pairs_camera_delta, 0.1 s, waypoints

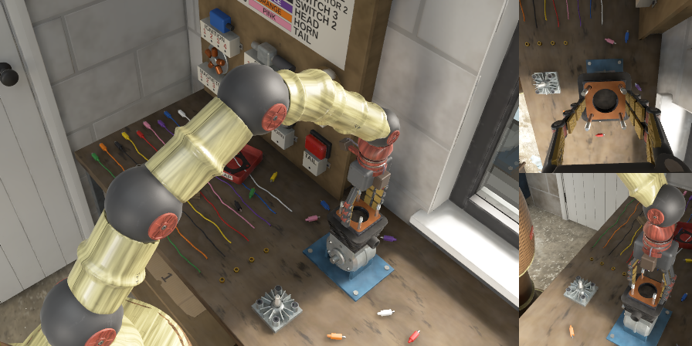R 244 92 1409, -2 68 74, 76 -46 45, 81. Base. Camera 1306, 2 -68 -73

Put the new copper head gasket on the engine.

position x=+0 y=+0 z=+0 grip=+11 | base forward=+1 left=+1 turn_left=+0.0
